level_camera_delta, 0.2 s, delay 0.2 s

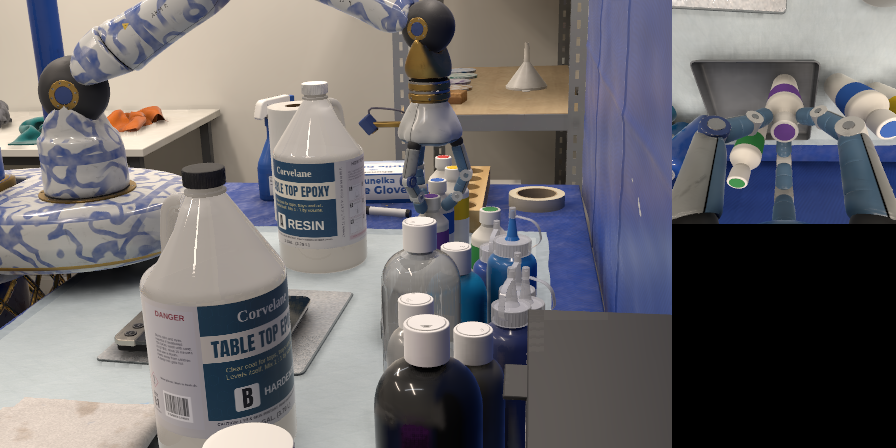R 123 349 1236, 0 100 0, 67 0 74, 29, tips 0 -22 146, 20 12 146, -20 11 146. Base. Camera 503, -1 29 96, 100 5 0

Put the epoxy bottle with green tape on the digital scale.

R503476497499500498528t500485501i513507501m487507500
